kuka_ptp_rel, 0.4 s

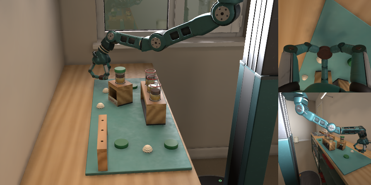R joints 35 56 39 22 -61 145, 613 -329 60, 0 0 -100, -100 9 1, 33, tips 0 -25 136, 22 12 136, -21 12 136. Torso joints 675. Base. Camera 599 1333 703, -10 -91 -40, -99 11 0

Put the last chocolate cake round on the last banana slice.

PTP_REL {A1 -0.01, A2 -0.20, A3 0.51, A4 -0.08, A5 -0.28, A6 0.15}
GRIP(18.2)
SET_torso({t1 30.1})
